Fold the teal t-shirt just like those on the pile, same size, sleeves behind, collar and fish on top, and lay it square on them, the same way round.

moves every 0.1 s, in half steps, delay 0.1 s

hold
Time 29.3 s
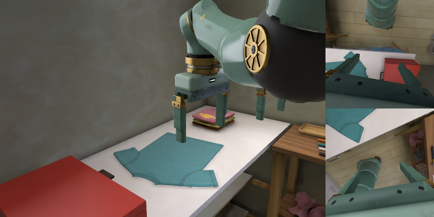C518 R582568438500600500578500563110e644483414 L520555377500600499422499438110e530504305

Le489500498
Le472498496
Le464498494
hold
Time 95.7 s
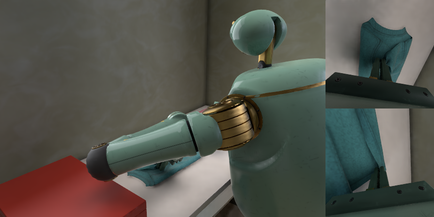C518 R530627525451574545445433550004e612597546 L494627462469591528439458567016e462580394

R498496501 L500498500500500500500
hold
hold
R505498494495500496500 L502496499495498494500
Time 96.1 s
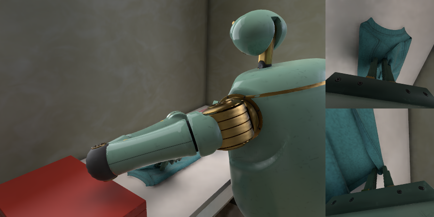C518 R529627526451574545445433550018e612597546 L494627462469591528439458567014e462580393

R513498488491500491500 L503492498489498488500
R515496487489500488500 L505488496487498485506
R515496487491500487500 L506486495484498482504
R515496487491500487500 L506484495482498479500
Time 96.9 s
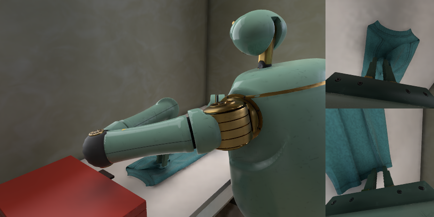C518 R535626521463586534436450558018e609594547 L496622460492599507430489571018e460572396

R515496487489500488500 L505488496488498487500
R510498490494500492500 L503494498493500493505
hold
R502498499 L502500499500500500497
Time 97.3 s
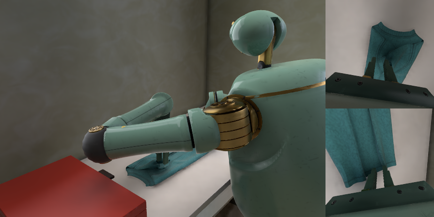C518 R537625519468590529433457561018e608592549 L497620460500600500429500571023e460570398

L500500500500500500500
hold
hold
L502498499
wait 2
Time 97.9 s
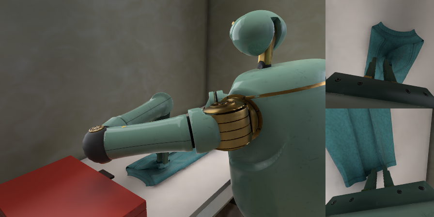C518 R537625519469590529433457561018e607592549 L497620460500600500429500571020e460570398

hold
R500496500491500491500 L495500506498500497503
R499492498485500483503 L488500511496498495497
R496488498483500480500 L483500517494498495500
R498486497483500480495 L480500520493498493500
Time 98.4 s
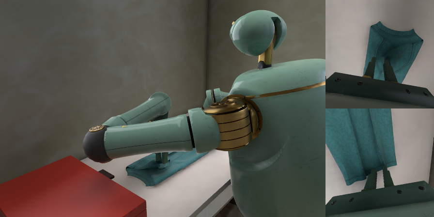C518 R537624519474594524431465563019e606589549 L495620461502600498429503570017e460570399

R499486498480500480500 L478500524491498491500
R497486500480500480494 L476500525493496490496
R491490504483500483500 L475500523494496492500
R485496511485500483500 L475500523493498493500
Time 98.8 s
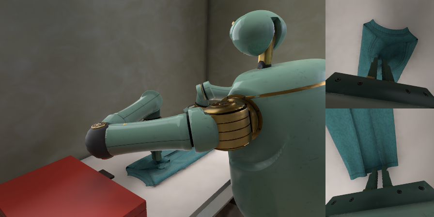C518 R536622518488599510427484567013e601583551 L491620466508599492428511569013e460570403

R482500516485500483500 L478500524491498491500
R480502517484500482500 L479500522493498493497
R480500517484500482500 L481498519494498495507
R479500515485500483497 L485498513496498495500
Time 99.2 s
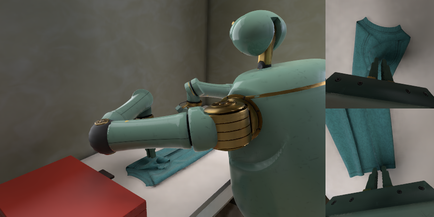C518 R532621521501600499426502567013e596581551 L486620471514598487428520566010e461569408

R480500517487500485500 L491506509
R483502515487500485500 L495514504
R489508508491500491500 L498518501
R495516504e493518490 L498520501
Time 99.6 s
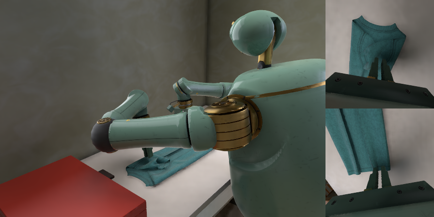C518 R528622525513598488427518566010e590578549 L483622473517597485428523566010e462570410

R498524501500500500500 L500522503
R500528500 L500520503
R500526500 L498518501
R500520500 L499516498
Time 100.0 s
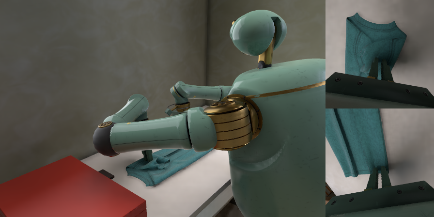C518 R527626526515598486427520566010e589582547 L483626474517597485428523566010e463573411

R500512500 L500508500
L500502500
hold
hold
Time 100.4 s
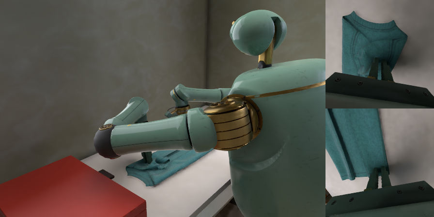C518 R527629526515598486427520566010e589584547 L483629474517597485428522566010e463574411

hold
L502502499
L502504499500500500506
L505502496505500506500
L507502493510500510506
L507502493510500510500
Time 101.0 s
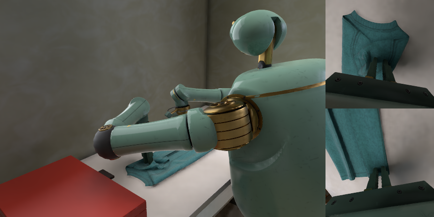C518 R527629526514598486427520566010e589584547 L483629474514598487427519566022e463574410

L505502494506500508506
L506500495504500505500
L506500495502500503506
L505500494
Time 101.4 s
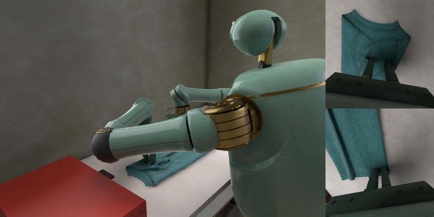C518 R527629526514598486427520566010e589584547 L484629472509599492427512567034e462575407

L505502494501500502506
L506500495502500503500
L506500495502500503506
L505500494
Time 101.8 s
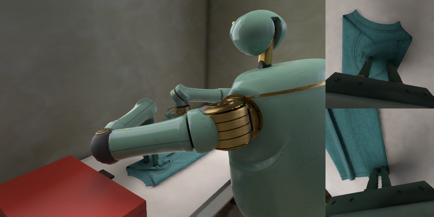C518 R527629526514598486427520566010e589584547 L486629471507600494426509567046e462575406

L505500494500500500506
L506500495501500502500
L506500495501500502506e501510494
L505500494e501510494
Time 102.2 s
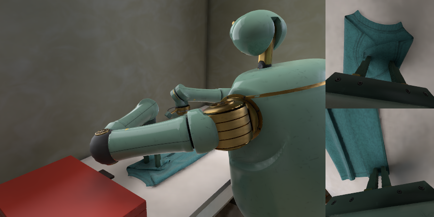C518 R527629526514598486427520566010e589584547 L487629470506600495426508567057e462575405

L505502494500500500506e501504494
L506500495501500502500
L506500495501500502506
L506500495
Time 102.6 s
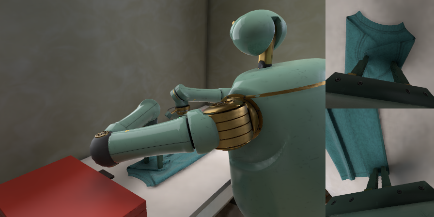C518 R527629526514598486427520566010e589584547 L488629469505600495426507567069e462576404

L506500495500500500506
L506500495
L505500494500500500506
L505500494
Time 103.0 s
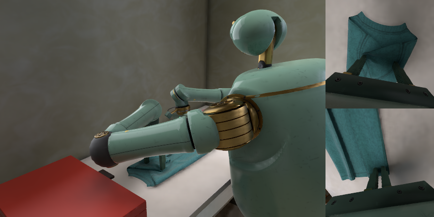C518 R527629526514598486427520566010e589584547 L489629468505600496426506567081e462576403

L506500495500500500505
L506500495
L505500494500500500506
L505500494
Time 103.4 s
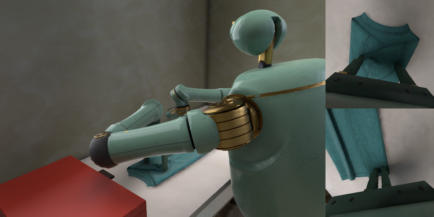C518 R527629526514598486427520566010e589584547 L490629467504600496426506567092e462576402

L505500496500500500506
L506500495
L506500495500500500506
hold
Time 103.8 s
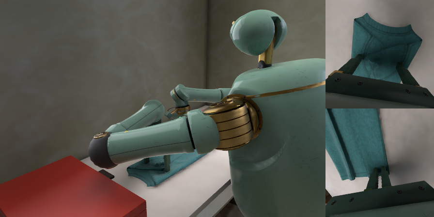C518 R527629526514598486427520566010e589584547 L491629466504600496426506567105e462576402

L502500499500500500500
hold
L502500499
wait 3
R503500500
R502488499e502468506 L502488499500500500500e499474498
R502470499e503428508 L502470499e500442497
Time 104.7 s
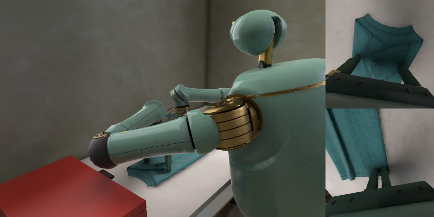C518 R527629526514598486427520566010e589584547 L491629466504600496426505567104e462576401

R500452500501500502500e502406503 L502452499501500502500e505422496
R502444499e503408498 L502446499e508420497
R502446499e503420493 L502448499e509426496
R500452500e503430490 L500454500e510434497
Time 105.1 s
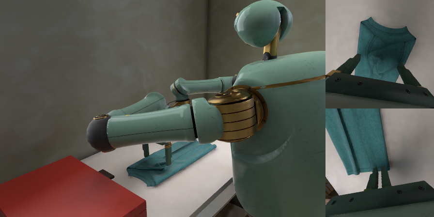C518 R527621526514598487427519566010e590567548 L491620466503600497426504567104e462562401

R500464500e501442487 L500464500e510444497
R500480500e499458488 L499480498499500498500e510458497
R500496500e500480493 Le504480499
hold
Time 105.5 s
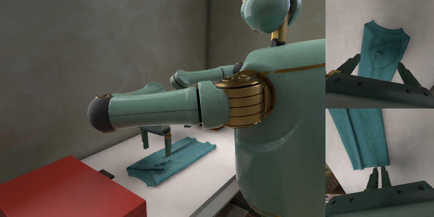C518 R527613526514598487427520566010e590554545 L491613466504600497426505567104e465549401

hold
R502496499500500500500
hold
R506498495501506502505 L505498506500508500494
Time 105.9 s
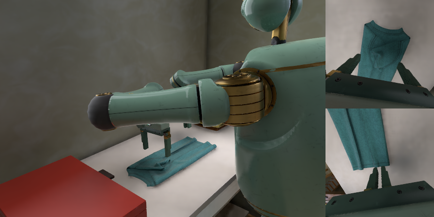C518 R527613526514598486427520566010e590554545 L491613466504600496426505567104e465549401

R514500492502518503500 L507500520500520500500
R522502486504528505500 L511500529503530500494
R523502484505532506500 L512500531503532500500
R524500482503532508500 L512500531501532502494
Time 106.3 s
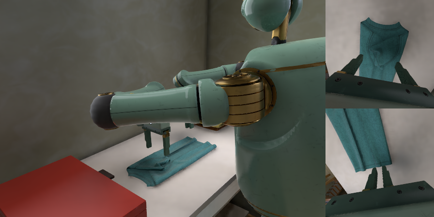C518 R530614524511599487435517574015e594554547 L492613470504600496435505576092e466550404

R523500484502530506500 L512498531501532502500
R524500485504530505505 L512498531503534500494
R523500484504530505500 L511500532502534499500
R523500484503530508500 L511500532502532499494
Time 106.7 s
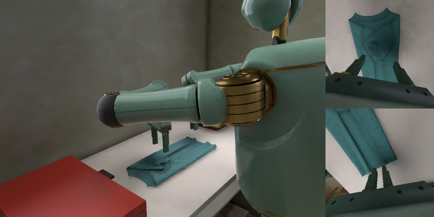C518 R534614521503599488453512588017e601553549 L495613476502600496455504589080e468551411

R524502485503530508500 L512500531503532500500
R524502485504532505500 L512500531503532500494
R523500484504532505500 L512500531501532502500
R523500484503530508500 L511500532501532502494
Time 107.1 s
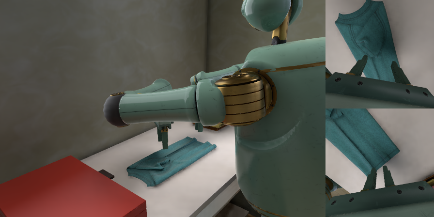C518 R539614517496600491474508596020e607553551 L497613483502600497478504598068e471553417

R524500485503530508505 L511500532503532500500
R524500485504530505503 L512500531503534500494
R524500485504530505500 L511500529503534500500
R524502485504530505500 L510500530503532500494
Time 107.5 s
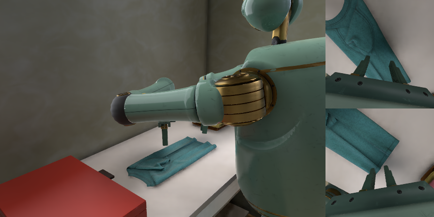C518 R544615514490599496497504600025e612553552 L500614490501600497503503600056e474555424

R524502485503530508500 L511500532503532500500
R518502487504526505503 L515502531503528500500
R509504491502520503500 L520504528500520500500
R500506493502518503500 L523508528500516500496
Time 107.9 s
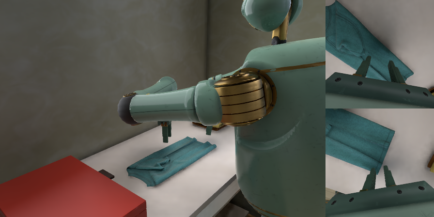C518 R549615511485599501518502598026e615553552 L502614496501600498526502597050e478557429

R497508492502520503500 L529510533503516500500
R497510492504522505500 L534512537503518500497
R499510491504522505500 L538512542501520502500
R497512490502524506503 L538514546501520502497
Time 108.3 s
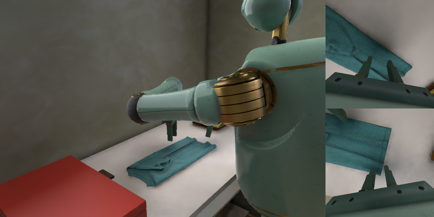C518 R548617510483598506532500595026e613554552 L508616503501600498538501593043e484559436

R497512490502526506500 L541516547503522500500
R497512490504526505500 L540516545502522499497
R497512490504526505500 L540514545502522499500
R499510491504524505500 L539514543503520500497
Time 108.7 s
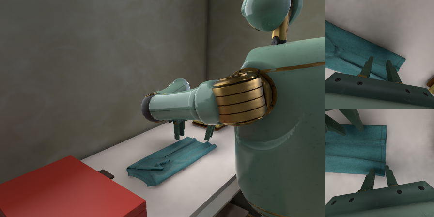C518 R548620508481598511549500587029e610556551 L516620513500600498552501586037e495562445

R500510493504522505500 L535514541503520500500
R500510493504520505503 L530510535503518500500
R498508494504518505500 L527508530503514500500
R498504494501512504500 L518506521503510500500
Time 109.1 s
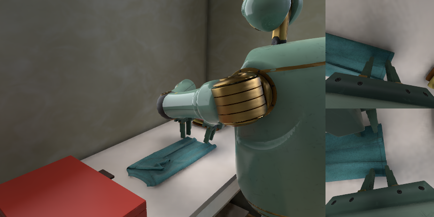C518 R547622507480596517563500577031e606558550 L524623522501600499564501577034e507563452

hold
R499500498500500500500 L501500502501500502503
hold
R500498500 L500498500500500500495
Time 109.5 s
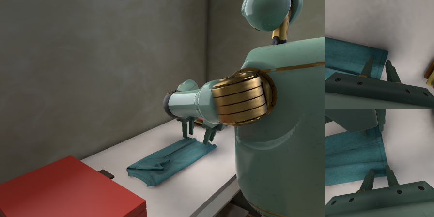C518 R547623506479596518567501574032e605559549 L526624525500600500567500574037e511562454

hold
hold
hold
R502504499 L500506497
R502510499 L499510498
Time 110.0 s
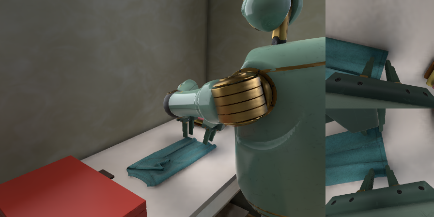C518 R547623506479596518567500574032e605559549 L526624525500600499567500574032e511562454

R503516500 L499514498
R503518500 L499516498
R503518500 L500518497
R500516500 L500518497
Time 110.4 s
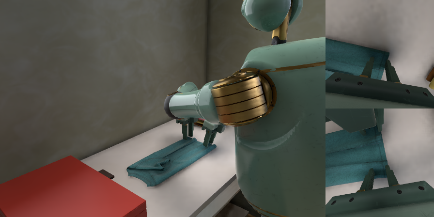C518 R547626506479596518567500574032e606561549 L526627524500600499567500574032e512564454

R500516500 L499516498
R502512499 L499512498
R502506499 L499506498
L499504498
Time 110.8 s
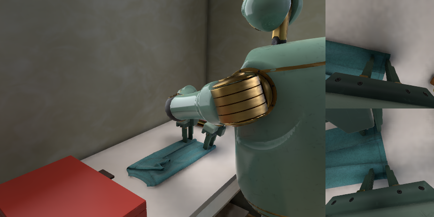C518 R547629506479596519567500574032e606563548 L526630524500600499567500574032e512565454

hold
hold
R500504500 L498504497
R499504498500500500497 L498506497500500500497
R498504497 L496506495
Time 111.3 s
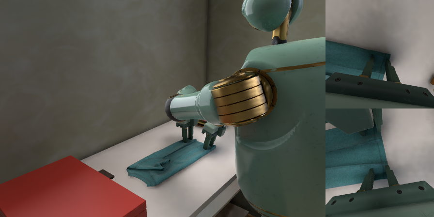C518 R547629506479596519567500574032e606563548 L526630524500600500567500574032e512566454

R496504495499500498495 L495504494500500500496
R496504495
R496504495500500500496 L494506495498500501497
R496504495
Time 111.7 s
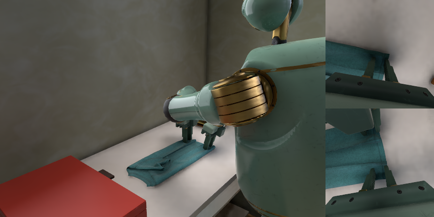C518 R546629505480596519567500574022e605563548 L525630523500600500567499574022e511566453

R496504495498500501496 L495504494498500501496
L495504494
R498504497500500500496 L494506495500498500496
R496504495
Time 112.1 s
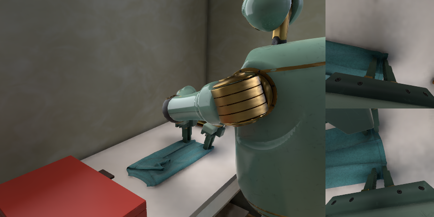C518 R546629505479596519567500574015e605564548 L525630523500600500567500574015e510566453

R496504495499502498496 L494506495500500500496
hold
R498504497 L496506495
L496506495
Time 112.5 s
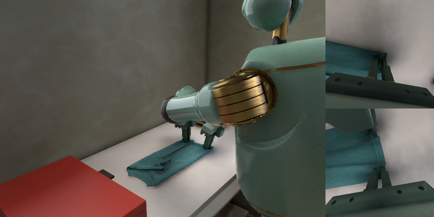C518 R545629504480596519568500574011e603564547 L524630522500600501567499574012e509566452

R499504498500498500497 L498506497498500501497
R499504498500498500506
hold
hold
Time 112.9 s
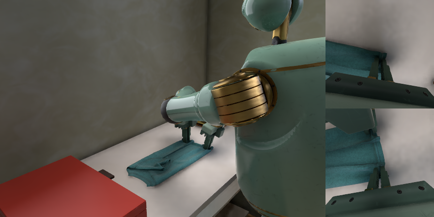C518 R545629504480596519567500574008e603564547 L524630522500600500567500574009e508566452

R500504500498500501497 L498506497500500500497
hold
hold
hold
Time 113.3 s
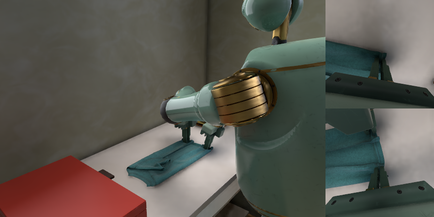C518 R545629504479596518567500574004e603564547 L524630522500600500567499574007e508567451

hold
R500504500500502500490
hold
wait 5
R499494498500500497500 L499494498
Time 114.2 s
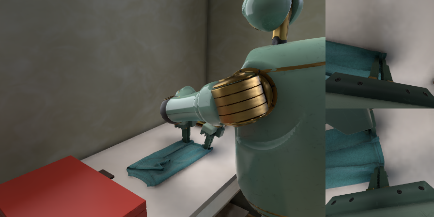C518 R545629504479596519568500574004e603564547 L524630522500600500567499574007e508567451

R498482497 L496482498
R495472496502500499500 L495474496502500499500
R496468495503500498500 L495470494503500498500
R496468495 L497468492502500496500
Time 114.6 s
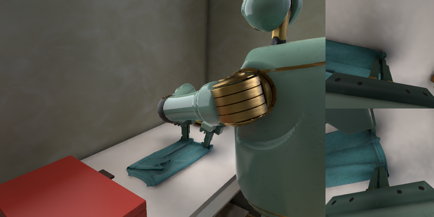C518 R545625504480596519567499574004e601562547 L523626521501600501567499574007e506565451

R494468492503500498500 L494466492
R493466490503500498500 L494466492502500499500
R492466489503500498500 L490466490503500498500
R491466487502500496500 L488466487502500496500
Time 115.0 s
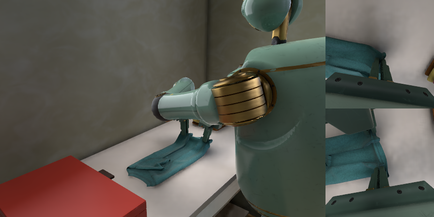C518 R543618502482596522567496574004e597556547 L522619520502600503567496574007e501563449

R489466488502500496500 L488466487502500496500
R488466487503500498500 L488466487503500498500
R487468485503500498500 L487468485503500498500
R484470482503500498500 L487472482503500498500
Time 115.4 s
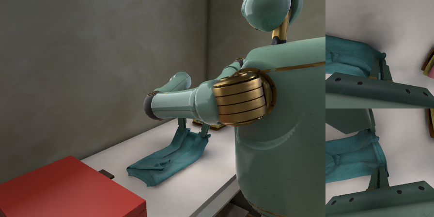C518 R541611499484596523567493574004e591550546 L519612517505600505567493574007e495560446

R484472482503500498500 L484474482
R484476482503500498500 L483476480500500497500
R484478482502500496500 L484478482502500496500
R483480480502500496500 L484480482
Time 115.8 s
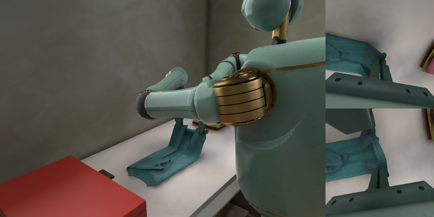C518 R537606496485596525567490574004e583544543 L516607513507600507567490574007e490558442

R483482480503500498500 L484482482503500498500
R485486483503500498500 L484486482
R485490483 L485490483500500497500
R487492485502500499500 L487492485500500497500
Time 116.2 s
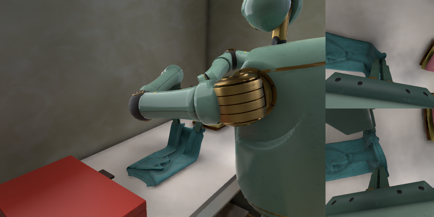C518 R534602492488595527567487574004e577539539 L512603510508599509567488574007e485557437

R489492485502500499500e482498486 L488492487502500499500
R494496492
hold
hold
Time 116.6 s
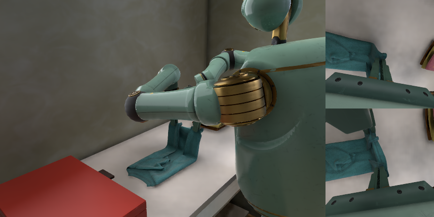C518 R532601490488595528567487573004e573538536 L510602508509599510566487573006e482557434

L502500499
L502500499502500499490
hold
hold
